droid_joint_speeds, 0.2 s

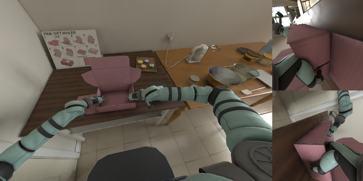R joints 60 51 -73 109 44 -42 5, 503 -74 40, 54 -6 -84, 11 99 0, 19, tips 13 22 104, 18 54 105, 3 53 104. L joints 30 46 -40 105 41 -38 -42, 548 157 37, 81 12 -57, -7 99 11, 0, tips 13 -29 91, 17 -41 91, 5 -38 53. Torso joints 215. Base. Head -11 43. Camera 154 -17 580, 59 -14 -79, -19 -98 3

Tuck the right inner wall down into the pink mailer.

[-0.01, 0.05, -0.02, -0.04, 0.01, 0.11, -0.08, 0.96, 0.000, 0.012, -0.005, -0.004, -0.010, -0.004, 0.000, -0.006, 0.001, 0.01, -0.01, 0.00, -0.01, 0.00, -0.01, 0.00, 1.00, 0.000, 0.000, 0.000, 0.000, 0.000, 0.000, 0.000, 0.000, 0.000, 0.000, 0.000, 0.000, 0.00, 0.00, 0.00]
